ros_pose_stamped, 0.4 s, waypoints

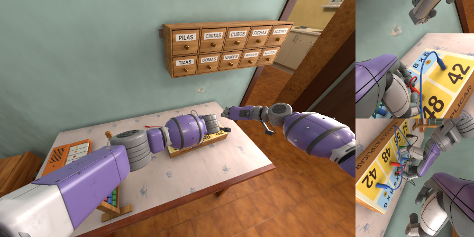R 656 -219 171, 82 13 -55, -16 99 0, 11, tips 17 28 107, 18 66 108, 6 43 74, -10 40 66. L 607 -98 76, 12 -1 -99, -99 -3 -12, 5, tips 17 -33 105, 18 -62 107, 6 -44 74, -10 -40 65. Base. Camera 154 8 594, 72 7 -69, 9 -100 0
right_pose: {position: {x: 0.6559, y: -0.2191, z: 0.1713}, orientation: {x: -0.069, y: 0.879, z: 0.038, w: 0.471}}
right_gripper: {position: 0.0112}
right_thumb: {thumb_x: 0.0172, thumb_y: 0.0283, thumb_z: 0.1065}
right_index: {index_x: 0.0178, index_y: 0.0657, index_z: 0.1077}
right_middle: {middle_x: 0.0063, middle_y: 0.0434, middle_z: 0.0741}
right_ring: {ring_x: -0.0101, ring_y: 0.0399, ring_z: 0.0656}
left_pose: {position: {x: 0.6066, y: -0.0983, z: 0.0762}, orientation: {x: -0.716, y: 0.695, z: -0.046, w: 0.038}}
left_gripper: {position: 0.0049}
left_thumb: {thumb_x: 0.0175, thumb_y: -0.0329, thumb_z: 0.1054}
left_index: {index_x: 0.0182, index_y: -0.0618, index_z: 0.1066}
left_middle: {middle_x: 0.0064, middle_y: -0.0438, middle_z: 0.0736}
left_ring: {ring_x: -0.0099, ring_y: -0.0400, ring_z: 0.0655}
base: {forward: 0.0000, left: 0.0000, turn_left: 0.000}

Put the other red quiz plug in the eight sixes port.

right_pose: {position: {x: 0.6559, y: -0.2191, z: 0.1718}, orientation: {x: -0.069, y: 0.878, z: 0.038, w: 0.471}}
right_gripper: {position: 0.0116}
right_thumb: {thumb_x: 0.0176, thumb_y: 0.0276, thumb_z: 0.1064}
right_index: {index_x: 0.0178, index_y: 0.0656, index_z: 0.1077}
right_middle: {middle_x: 0.0063, middle_y: 0.0437, middle_z: 0.0739}
right_ring: {ring_x: -0.0101, ring_y: 0.0400, ring_z: 0.0657}
left_pose: {position: {x: 0.6063, y: -0.0985, z: 0.1011}, orientation: {x: -0.717, y: 0.695, z: -0.045, w: 0.038}}
left_gripper: {position: 0.0120}
left_thumb: {thumb_x: 0.0171, thumb_y: -0.0280, thumb_z: 0.1068}
left_index: {index_x: 0.0177, index_y: -0.0654, index_z: 0.1075}
left_middle: {middle_x: 0.0064, middle_y: -0.0438, middle_z: 0.0746}
left_ring: {ring_x: -0.0099, ring_y: -0.0400, ring_z: 0.0665}
base: {forward: -0.0001, left: 0.0001, turn_left: 0.000}
